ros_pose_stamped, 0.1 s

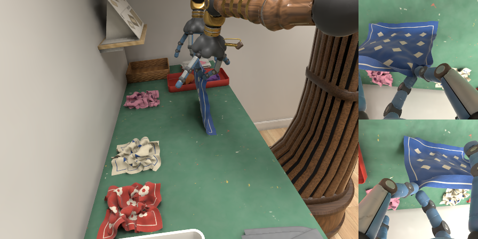R 578 -133 273, 15 20 -97, 58 77 25, 0, tips 0 -13 176, 116 0 177, 0 6 172, -116 0 177. L 576 136 272, 16 -20 -97, -60 76 -26, 0, tips 0 3 175, 146 0 158, 0 -16 175, -146 0 158. Base. Camera 706 1048 644, -1 -85 -52, -99 7 -10
right_pose: {position: {x: 0.5778, y: -0.1334, z: 0.2730}, orientation: {x: 0.316, y: 0.940, z: 0.122, w: 0.040}}
right_gripper: {position: 0.0000}
right_thumb: {thumb_x: 0.0000, thumb_y: -0.0127, thumb_z: 0.1760}
right_index: {index_x: 0.1160, index_y: -0.0002, index_z: 0.1769}
right_middle: {middle_x: -0.0003, middle_y: 0.0061, middle_z: 0.1722}
right_ring: {ring_x: -0.1157, ring_y: -0.0003, ring_z: 0.1773}
left_pose: {position: {x: 0.5762, y: 0.1363, z: 0.2716}, orientation: {x: -0.328, y: 0.936, z: -0.122, w: 0.043}}
left_gripper: {position: 0.0001}
left_thumb: {thumb_x: 0.0000, thumb_y: 0.0035, thumb_z: 0.1747}
left_index: {index_x: 0.1455, index_y: 0.0000, index_z: 0.1581}
left_middle: {middle_x: 0.0004, middle_y: -0.0162, middle_z: 0.1755}
left_ring: {ring_x: -0.1457, ring_y: -0.0001, ring_z: 0.1576}
base: {forward: 0.0000, left: 0.0000, turn_left: 0.000}

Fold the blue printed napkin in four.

right_pose: {position: {x: 0.5935, y: -0.1324, z: 0.2662}, orientation: {x: 0.317, y: 0.940, z: 0.123, w: 0.041}}
right_thumb: {thumb_x: 0.0000, thumb_y: 0.0003, thumb_z: 0.1669}
right_index: {index_x: 0.1157, index_y: -0.0001, index_z: 0.1770}
right_middle: {middle_x: 0.0000, middle_y: -0.0093, middle_z: 0.1616}
right_ring: {ring_x: -0.1153, ring_y: -0.0002, ring_z: 0.1775}
left_pose: {position: {x: 0.5917, y: 0.1364, z: 0.2648}, orientation: {x: -0.328, y: 0.936, z: -0.123, w: 0.045}}
left_gripper: {position: 0.0006}
left_thumb: {thumb_x: 0.0000, thumb_y: 0.0008, thumb_z: 0.1731}
left_index: {index_x: 0.1458, index_y: 0.0000, index_z: 0.1578}
left_middle: {middle_x: 0.0001, middle_y: -0.0071, middle_z: 0.1706}
left_ring: {ring_x: -0.1458, ring_y: -0.0001, ring_z: 0.1575}
base: {forward: 0.0002, left: -0.0001, turn_left: 0.000}
